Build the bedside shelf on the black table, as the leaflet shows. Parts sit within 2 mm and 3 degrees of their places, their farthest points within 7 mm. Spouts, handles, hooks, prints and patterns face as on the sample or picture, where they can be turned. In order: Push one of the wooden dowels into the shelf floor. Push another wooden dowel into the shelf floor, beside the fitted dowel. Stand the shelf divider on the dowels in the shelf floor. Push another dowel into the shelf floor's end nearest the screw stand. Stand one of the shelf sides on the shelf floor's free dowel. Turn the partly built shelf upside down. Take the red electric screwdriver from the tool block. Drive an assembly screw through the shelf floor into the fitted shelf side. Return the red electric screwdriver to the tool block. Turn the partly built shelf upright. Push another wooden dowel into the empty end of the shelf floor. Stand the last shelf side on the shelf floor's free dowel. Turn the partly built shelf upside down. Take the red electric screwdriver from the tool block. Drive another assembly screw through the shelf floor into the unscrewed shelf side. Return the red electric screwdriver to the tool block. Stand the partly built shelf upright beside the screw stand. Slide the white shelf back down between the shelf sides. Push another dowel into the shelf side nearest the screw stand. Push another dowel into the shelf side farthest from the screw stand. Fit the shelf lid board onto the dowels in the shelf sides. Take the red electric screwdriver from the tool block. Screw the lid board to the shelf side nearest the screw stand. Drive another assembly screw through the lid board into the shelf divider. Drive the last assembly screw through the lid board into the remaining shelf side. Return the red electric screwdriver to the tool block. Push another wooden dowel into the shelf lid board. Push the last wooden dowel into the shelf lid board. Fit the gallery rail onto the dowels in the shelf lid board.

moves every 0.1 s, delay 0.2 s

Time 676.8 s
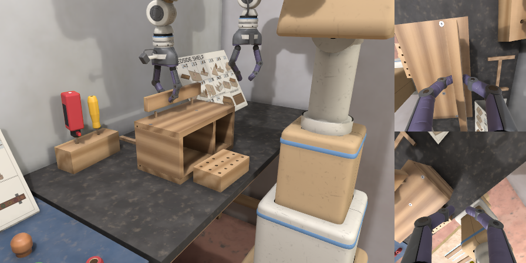C521 R538547497500600499598500520020t500481646i500518647e559453539 L477559472502600502421500561008t500510645i500485646e481457426

L501503500
L502501499
L502500499
hold
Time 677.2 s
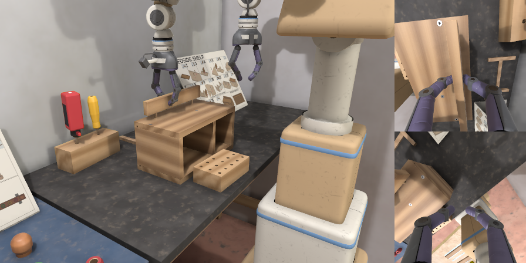C521 R538547497500600499598500520020t500481646i500518647e559453539 L476561472502600503421500561008t500510645i500485646e481459426

hold
R499499501500504500500 L501500500
R497499503500510500500 L501501500
R494498506500518500500 L501503500
R492498509500524500500 L502505500
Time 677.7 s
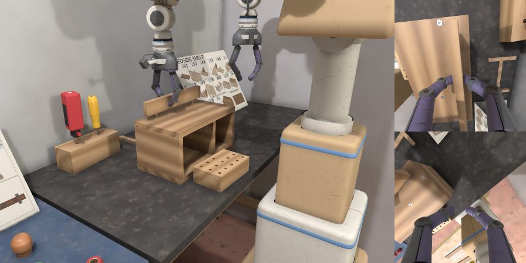C521 R538547497501600499599500515020t500481646i500518647e559453539 L476561472502600503421500561008t500510645i500485646e481459426

R489499511500531500500e502498503 L502507500
R487499512500535500500e501495501 L501508500
R486498513501537500500e500497501 L501508500
R486498514501538500500 L502508500t500473484i500543471
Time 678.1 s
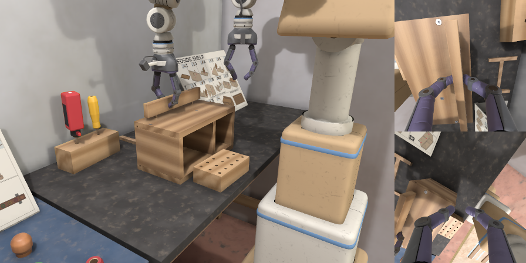C521 R533547501501600499597499477020t500481646i500518647e560453540 L476563472502600503421500561008t500510645i500485645e482461426

R486499514500539500500e501501502 Lt500490496i500517494
R486499514500538500500e500499501 L502505500t500501500i500500501
R485498514500537500500e500500498 L502502500t500503500i500498500
R485498514501538500500e498505499 L501496499t500505500i500496500
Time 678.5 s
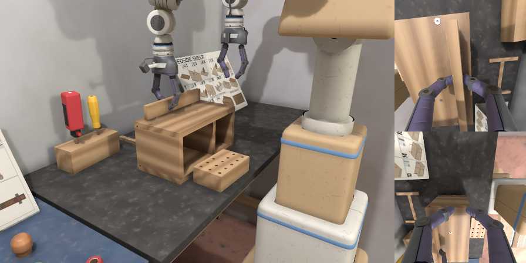C521 R527547507501600499571499429020t500481646i500518647e560453541 L476564473502600503421500561010t500510645i500484646e482461427

R487498513501539501500e499504499 L501484499500499501500t500514500i500490499
R487498512500538501500e498499498 L502475499500496500500i500489500
R487498512500538501500e498500496 L503470500500491500500i500494500
R486498513500538500500e496504495 L503469500499484500500t500496501i500503501
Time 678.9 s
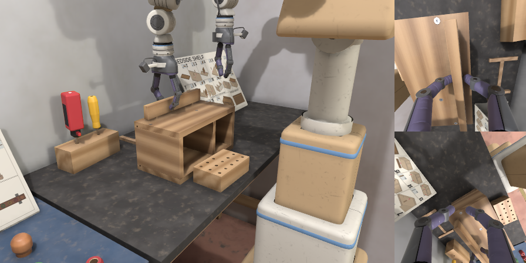C521 R520547514500600499515499401020t500481646i500518647e560453541 L476560473502600503419499559031t500523645i500475646e481458425

R487499513500537500500e496503494 L503474502499476500500t500496501
R488499512501534500500e494502492 L504482503498469499500t500496500
R489498510501529500500e494501491 L505487503498464499500t500497500i500505500
R492498507500523500500 L505492503499462500500t500494499i500507498
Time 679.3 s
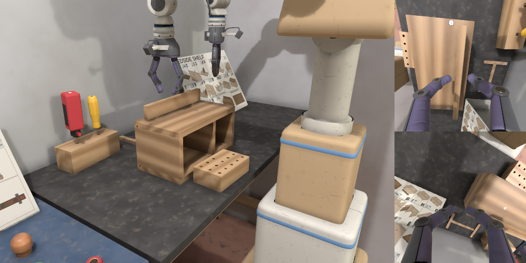C521 R514547519500600500463500407020t500481646i500518647e558454538 L477549474501600502405500530027t500521646i500477647e480453424

R496498504500514501500 L505495503499462500500t500482493i500525489
R499498502500506501500 L504496504499462500500t500494498i500510497
L505496504499462500500t500505501i500496502e506502508
R502499500500501500500 L505497503499463500500t500510504e506499508
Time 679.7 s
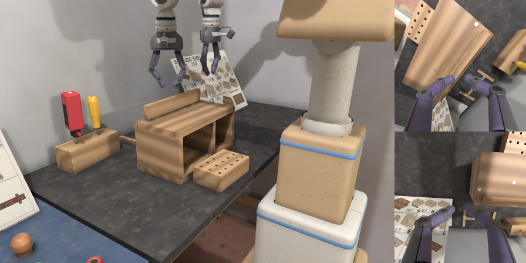C521 R511546521500600500443500418020t500481646i500518647e558455537 L478547475501600502402501482002t500510643i500491642e481456425

L505497503499465501500e507497509
L504498502499467501500e505499509
L503497502500473500500e504500505
L503498501500481500500
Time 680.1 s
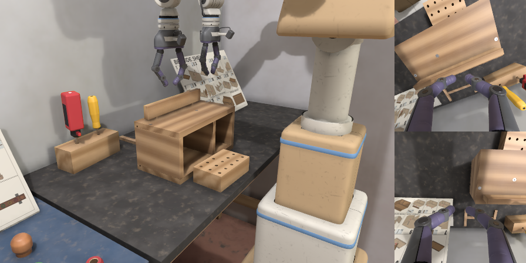C521 R511547522500600499442500419020t500481646i500518647e558455537 L480547477500600500424500435018t500518646i500483646e483454428

R501499499 L502498500500490500500e503498504
L502499499500496500500
L501498499500499500500
hold
